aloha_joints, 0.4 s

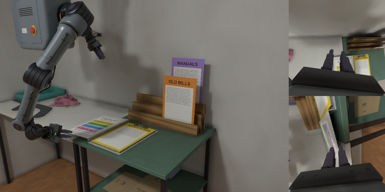R joints -46 1 -48 58 62 42 -60, 17 -85 40, 92 4 -40, -40 -1 -92, 15. L joints 111 33 -112 130 -62 -21 -7, 451 87 427, 46 -18 -87, -20 -98 10, 24. Torso joints 690. Base. Camera -675 -1194 595, 75 60 -26, 62 -78 -1
[1.942, 0.581, -1.952, 2.264, -1.087, -0.367, -0.118, 0.25, -0.798, 0.022, -0.831, 1.016, 1.089, 0.725, -1.048, 0.16, 0.690, 0.000, 0.000, 0.000]

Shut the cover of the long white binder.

[1.941, 0.582, -1.952, 2.264, -1.086, -0.367, -0.120, 0.25, -0.755, -0.037, -0.786, 0.906, 1.070, 0.765, -1.027, 0.16, 0.690, 0.000, 0.000, 0.000]
